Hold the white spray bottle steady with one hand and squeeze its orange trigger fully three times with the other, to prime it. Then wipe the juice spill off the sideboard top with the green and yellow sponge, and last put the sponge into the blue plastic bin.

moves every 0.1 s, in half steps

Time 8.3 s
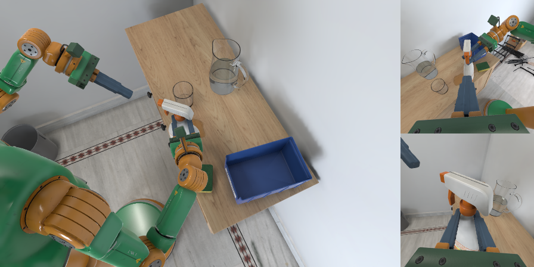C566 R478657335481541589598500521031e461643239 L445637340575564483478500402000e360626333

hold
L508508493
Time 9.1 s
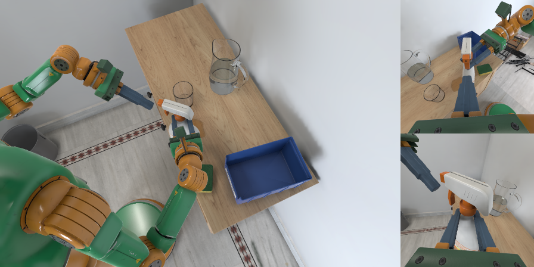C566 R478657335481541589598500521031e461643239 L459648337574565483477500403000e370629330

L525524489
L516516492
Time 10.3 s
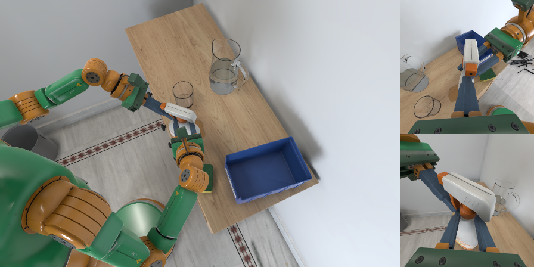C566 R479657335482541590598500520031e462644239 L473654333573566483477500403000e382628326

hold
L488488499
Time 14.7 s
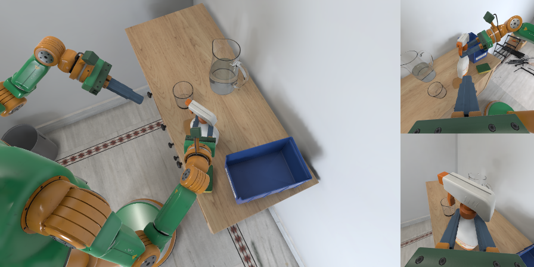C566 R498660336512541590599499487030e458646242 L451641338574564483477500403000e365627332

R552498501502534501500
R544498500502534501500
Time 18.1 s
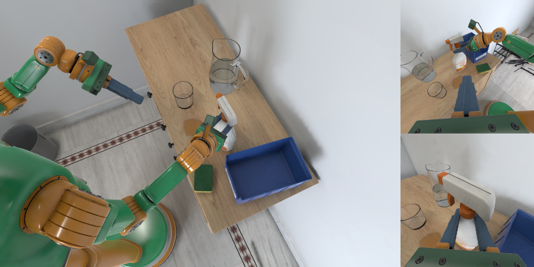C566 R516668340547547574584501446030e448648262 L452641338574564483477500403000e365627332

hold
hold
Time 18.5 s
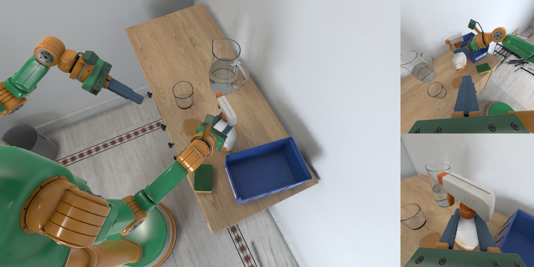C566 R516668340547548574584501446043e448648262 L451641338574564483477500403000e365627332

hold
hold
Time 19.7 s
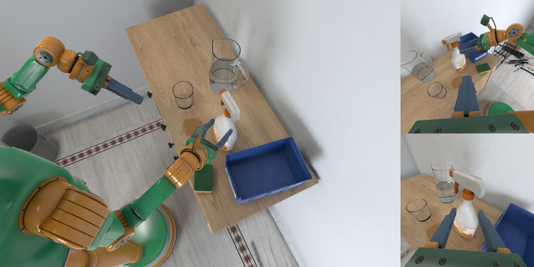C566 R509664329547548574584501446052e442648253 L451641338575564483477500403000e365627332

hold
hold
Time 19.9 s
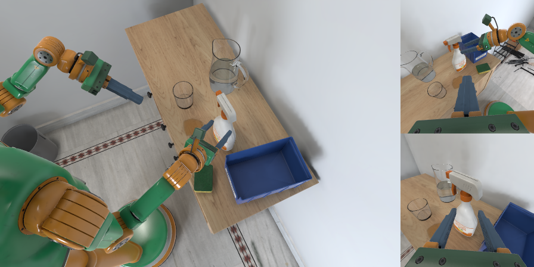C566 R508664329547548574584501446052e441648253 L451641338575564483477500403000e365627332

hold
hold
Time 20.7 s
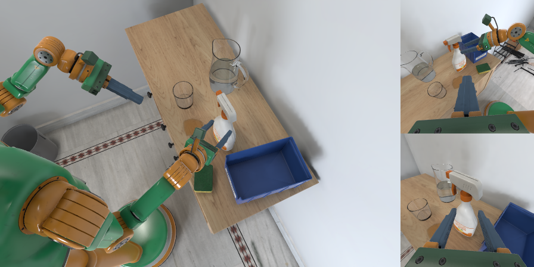C566 R509664329547548574584501446052e441648253 L451641338575564483477500403000e365627332

hold
hold
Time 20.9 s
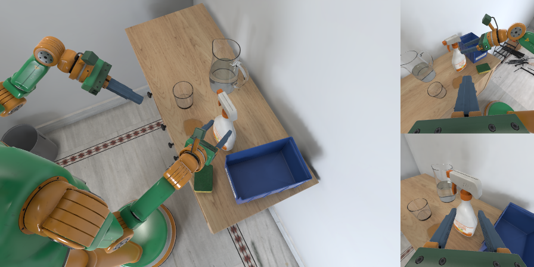C566 R509664329547548574584501446052e441648253 L451641338575564483477500403000e365627332

hold
hold
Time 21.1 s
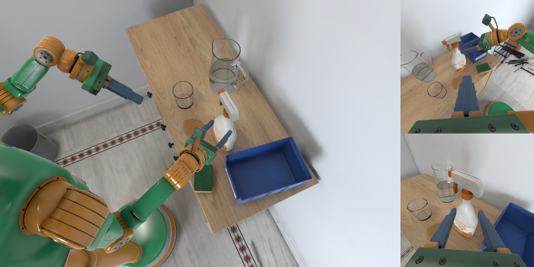C566 R509664329547548574584501446052e441648253 L451641338575564483477500403000e365627332

hold
hold
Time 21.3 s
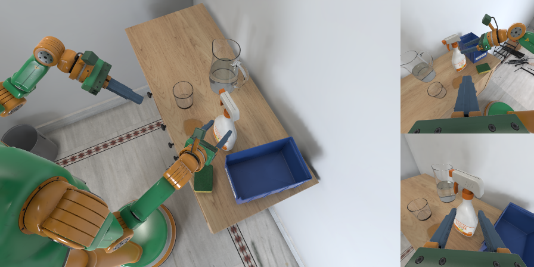C566 R509664329547548574584501446052e441648253 L451641338575564483477500403000e365627332

hold
hold
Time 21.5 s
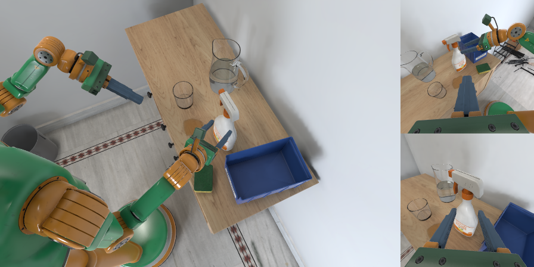C566 R509664329547548574584501446052e441648253 L451641338575564483477500403000e365627332

hold
hold
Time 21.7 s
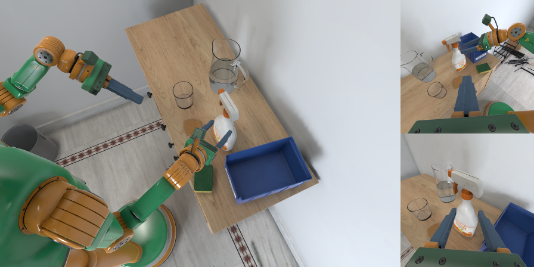C566 R509664329547548574584501446052e441648253 L451641338575564483477500403000e365627332

hold
hold
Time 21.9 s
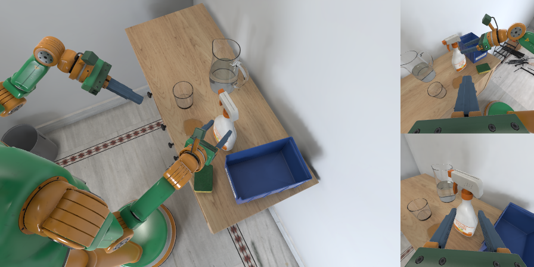C566 R509664329547548574584501446052e441648253 L451641338575564483477500403000e365627332

hold
hold
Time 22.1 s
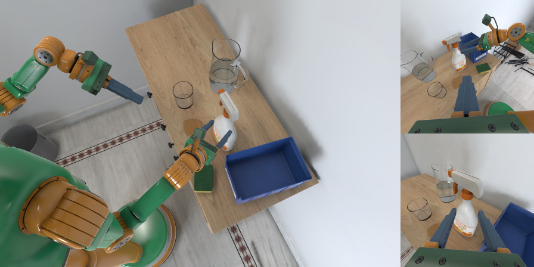C566 R509664329547548574584501446052e441648253 L451641338575564483477500403000e365627332

R491504486499494502528 L498500499500500500540
R484512471496486502500 L498500499500500500540
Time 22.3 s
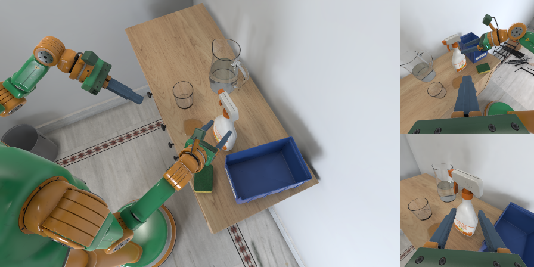C566 R508665328546548575585502447063e442648251 L451641338574564483477500403001e365627332

R479524455493478502500 L497500498500500500540
R473534443490472503500 L497498498500500500540
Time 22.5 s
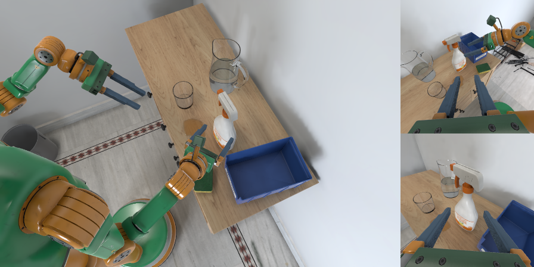C566 R506667323539551577589501454080e444647244 L451641338574564482477500403041e365627332

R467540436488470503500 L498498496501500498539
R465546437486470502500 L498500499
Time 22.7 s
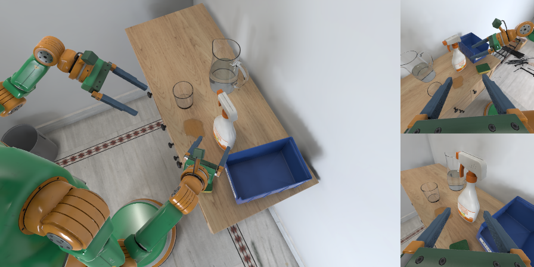C566 R503671316530554578593500464080e447644234 L451641338575564483477500403080e365627332

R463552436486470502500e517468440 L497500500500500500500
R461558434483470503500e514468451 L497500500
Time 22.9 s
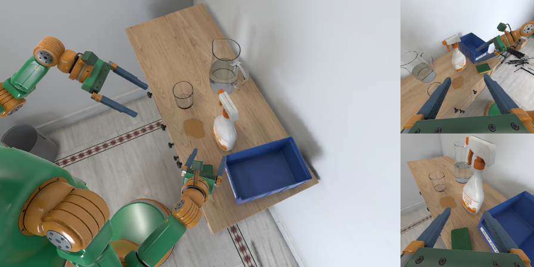C566 R499677309520558579597499475080e448640227 L451641338575564482477500403080e365627332

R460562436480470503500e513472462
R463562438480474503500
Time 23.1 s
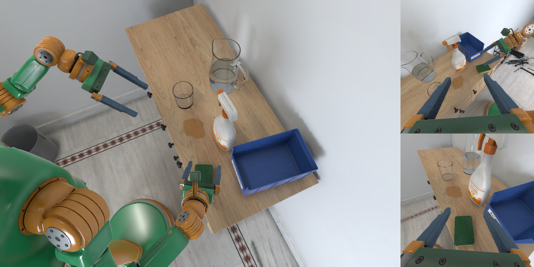C566 R495684302511564576599499486080e450637223 L451641338575564482477500403080e365627332

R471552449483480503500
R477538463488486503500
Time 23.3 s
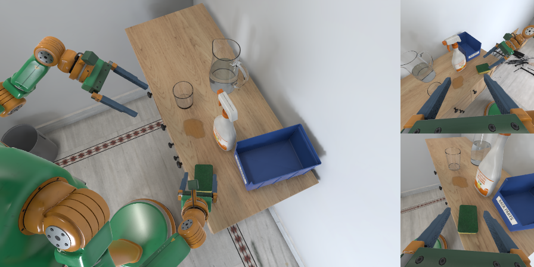C566 R492690296505568573600499494080e450635221 L451641338575564482477500403080e365627332

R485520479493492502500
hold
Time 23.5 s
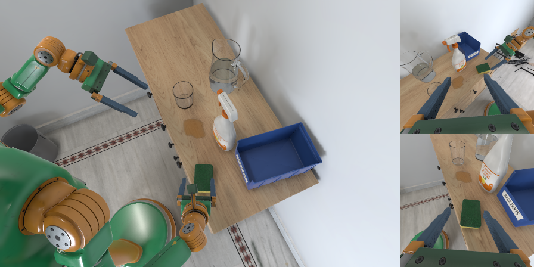C566 R491692294502570571600500498080e451635220 L451641338575564482477500403080e365627332

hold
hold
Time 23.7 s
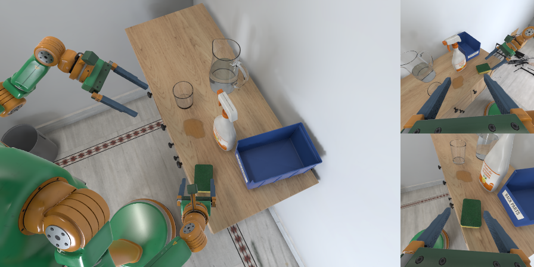C566 R491692294502571571600500498080e451635220 L451641338575564482477500403080e365627332

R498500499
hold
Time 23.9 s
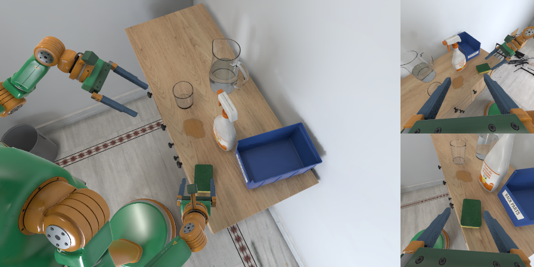C566 R491692294502571571600500498080e451635220 L451641338575564483477500403080e365627332

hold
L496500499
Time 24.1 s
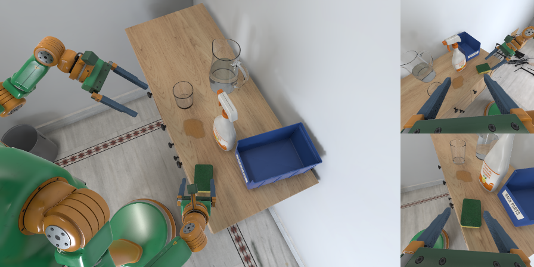C566 R491692294502571571600500498080e451635220 L451641338575564483477500403080e365627332

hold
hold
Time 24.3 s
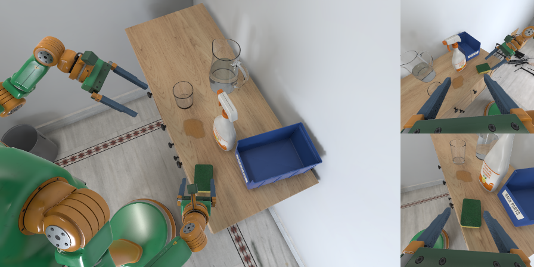C566 R491692294502571571600500498080e451635220 L451641338575564482477500403080e365627332

hold
R504514505
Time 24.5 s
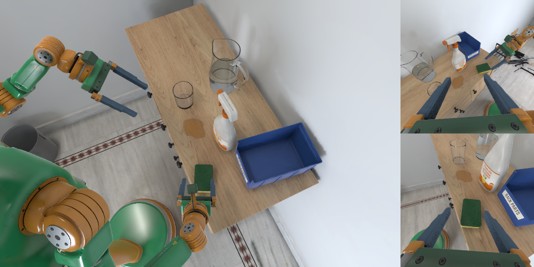C566 R491692294502571571600500498080e451635220 L451641338575564482477500403080e365627332

R510530510
R514546518
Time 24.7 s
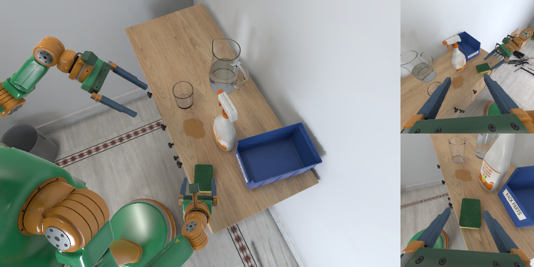C566 R492696295502571571600500498080e453636222 L451641338575564483477500403080e365627332

R513556522
R507550520
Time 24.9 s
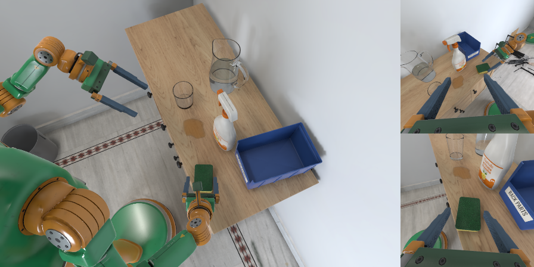C566 R494702298501570571600500498080e455639227 L451641338575564483477500403080e365627332

R501538516
R498526509
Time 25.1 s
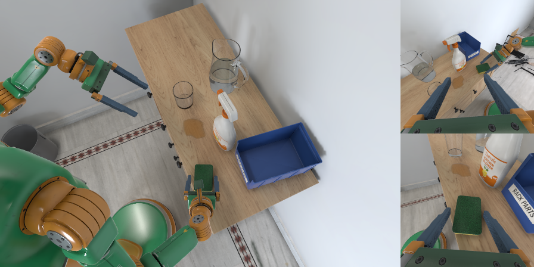C566 R494707300502570571600500498080e456641230 L451641338575564483477500403080e365627332

R498518506
hold
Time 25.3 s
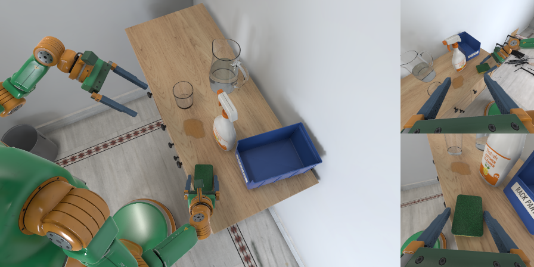C566 R494709300502571571600500497080e456642232 L451641338575564483477500403080e365627332

hold
hold
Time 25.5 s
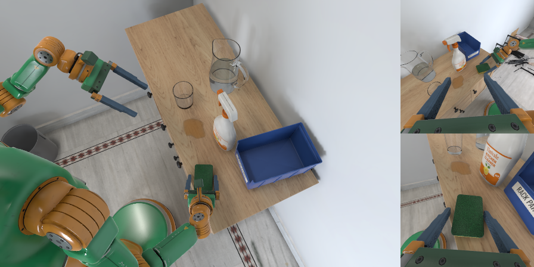C566 R494709301502571571600500497080e456642232 L451641338575564483477500403080e365627332

R498500499
R498500499500500500460
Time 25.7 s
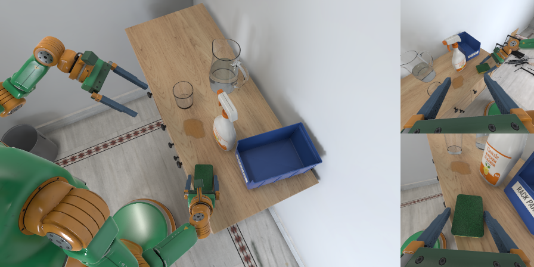C566 R494709300502571571600500497080e456642232 L451641338575564483477500403080e365627332

R498500499500500500460
R498500499500500500460
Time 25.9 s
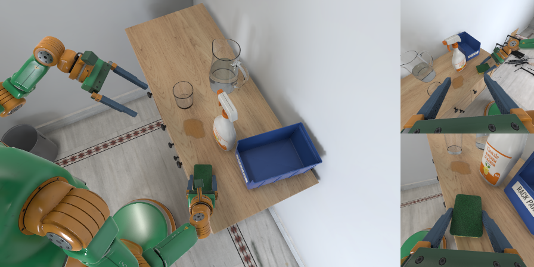C566 R495709301502571571600500497058e456642232 L451641338575564482477500403080e365627332

R498498499500500500490
R497500498500500500490
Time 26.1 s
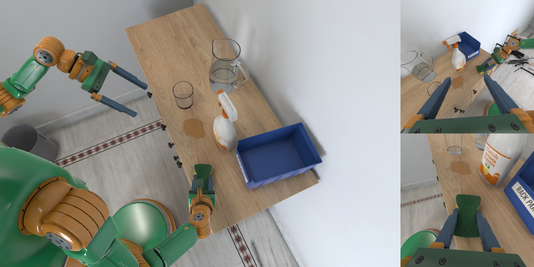C566 R495709300502571571600500497049e456642232 L451641338575564483477500403080e365627332

R498502499500500500490
R498500499500500500490
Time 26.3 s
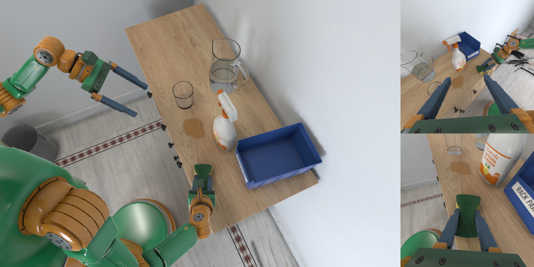C566 R495709300502571571600500497036e456642232 L451641338575564482477500403080e365627332

R498502499500500500490
R498502499498500499490
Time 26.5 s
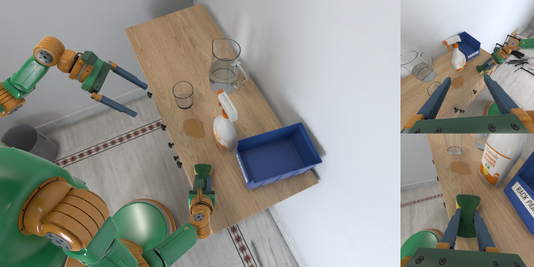C566 R495709300502570571600500497030e456642232 L451641338575564483477500403080e365627332

R498502499498500499492
hold
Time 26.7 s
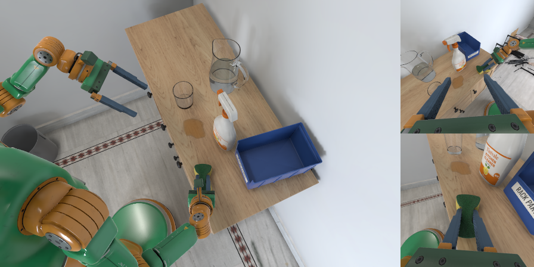C566 R495709300502571571600499497025e456642232 L451641338575564483477500403080e365627332

hold
R498500499
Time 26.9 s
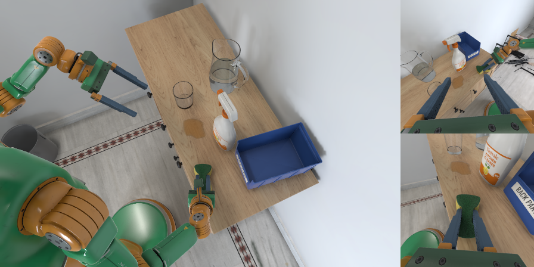C566 R495709300502571571600499497025e456642232 L451641338575564482477500403080e365627332

R498484499
R498466503
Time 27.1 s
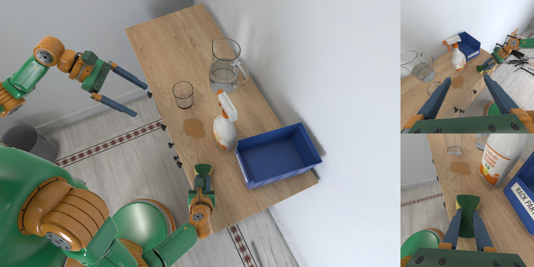C566 R495707300502571570600500497025e456641231 L451641338575564482477500403080e365627332

R494462528502502501500
R490468555502504501500e496512519
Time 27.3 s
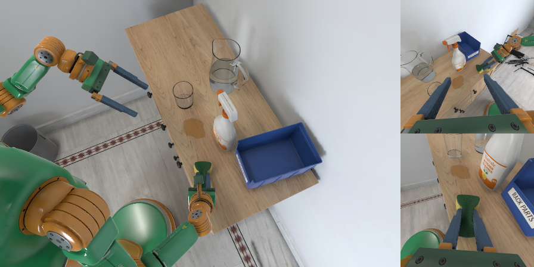C566 R494703303502571570600500497025e456641230 L451641338575564483477500403080e365627332

R486480577501506498500
R483490587501508498500
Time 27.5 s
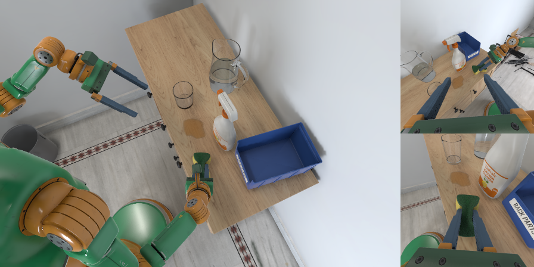C566 R493701311504571570600500495025e456643234 L451641338575564483477500403080e365627332

R483496591503508500500
R484498593502506501500
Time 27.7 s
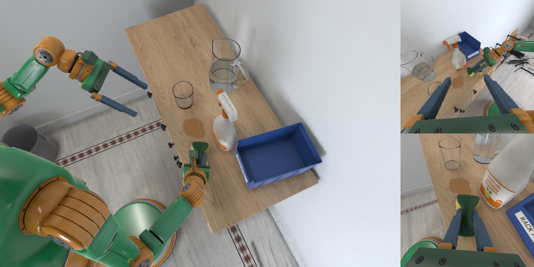C566 R491701321506571570600500491025e455646241 L451641338575564483477500403080e365627332

R488498591500506500500
R490502585501506498500
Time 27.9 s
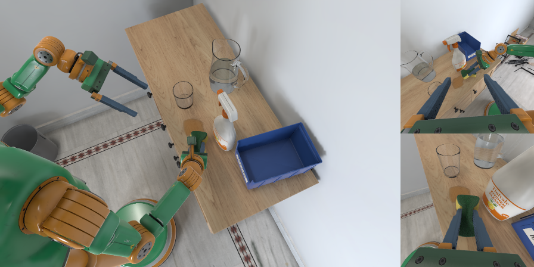C566 R490701332508571570599500489025e454648250 L451641338575564483477500403080e365627332

R493520557501504498500
R495538526502502501500
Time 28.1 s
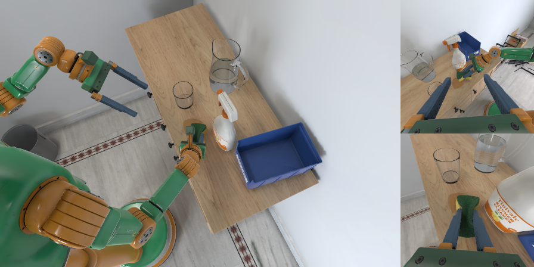C566 R489703339509571570599499487025e454648256 L451641338575564483477500403080e365627332

R495538506
R497526498
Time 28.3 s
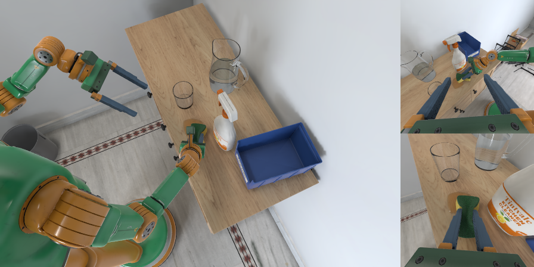C566 R489708340509571570599500487025e455648258 L451641338575564483477500403080e365627332

R498512496498500499500
hold
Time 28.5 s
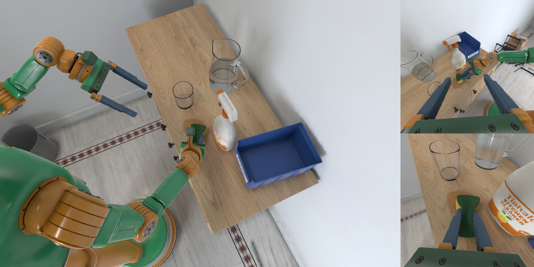C566 R489708340510570570599500487025e455648259 L451641338575564483477500403080e365627332

hold
hold
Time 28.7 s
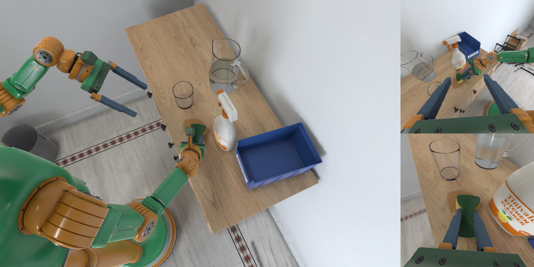C566 R489709340510571570599500487025e455648259 L451641338575564482477500403080e365627332

R498504499
R502504511
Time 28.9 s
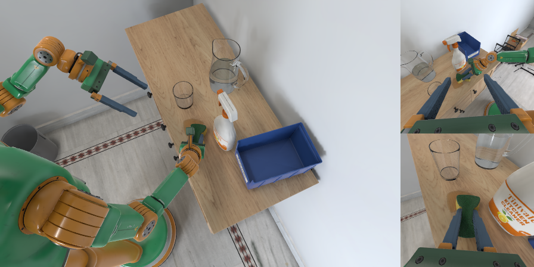C566 R489709340510571570599500487025e455648259 L451641338575564482477500403080e365627332

R504504525
R506502536
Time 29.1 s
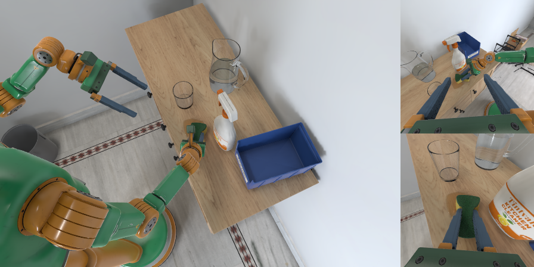C566 R490709342510571570599500487025e456647262 L451641338575564483477500403080e365627332

R501504536
R486504499
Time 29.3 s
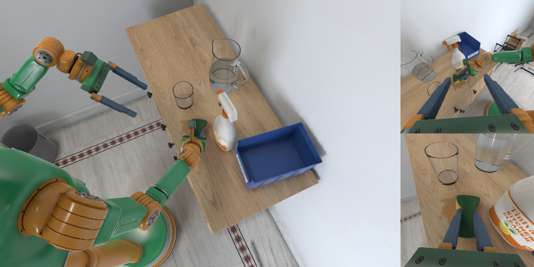C566 R490709346510571570599500487025e458647266 L451641338575564483477500403080e365627332

R469502468
R471502489
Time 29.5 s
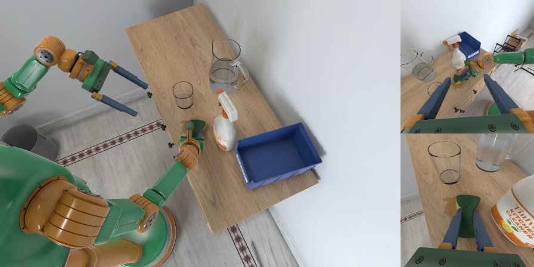C566 R488709344510571570599499487025e455648262 L451641339575564482477500403080e365627332

R480504527
R485504544
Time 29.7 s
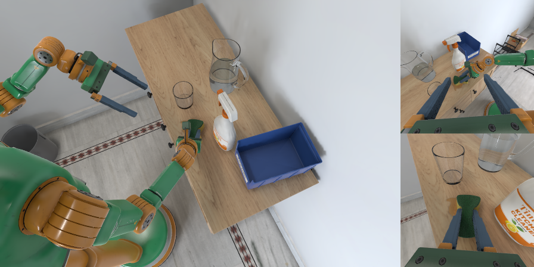C566 R486709346510571570599499487025e454647264 L451641338575564483477500403080e365627332

R484502538
R476504499
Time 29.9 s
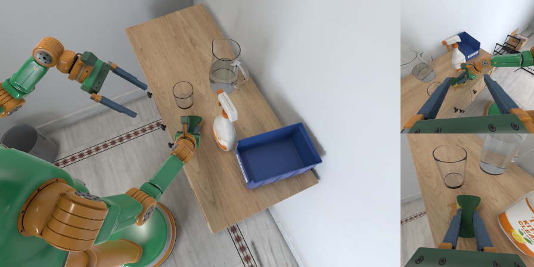C566 R485709350510571570599499486025e454647268 L451641338575564483477500403080e365627332

R466504465
R469504482
